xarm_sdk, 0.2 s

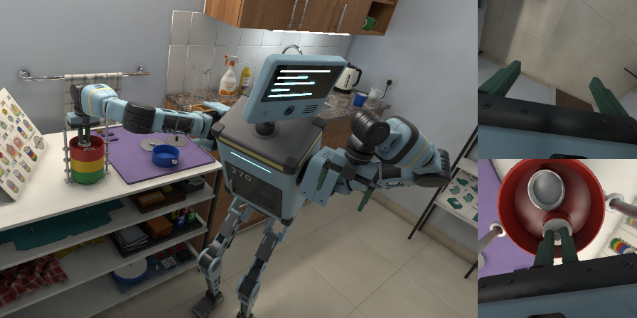R 368 -654 164, 0 -1 -100, 96 -30 1, 12. L 304 343 425, 0 0 -100, 0 100 0, 110. Base. Camera 1134 427 921, -78 -38 -50, -53 82 20
right.set_servo_cartesian([368.0, -653.9, 163.9, 179.7, 0.5, 72.8])
right.set_gripper_position(95)
left.set_servo_cartesian([303.8, 342.9, 425.1, -179.9, 0.0, 180.0])
left.set_gripper_position(850)
base.move(0.0, 0.0, 0.0)

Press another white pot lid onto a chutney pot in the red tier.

right.set_servo_cartesian([368.1, -653.9, 149.9, 179.9, 0.2, 72.8])
right.set_gripper_position(3)
left.set_servo_cartesian([304.7, 341.5, 425.4, -180.0, -0.1, 180.0])
base.move(-0.1, 0.1, 0.0)
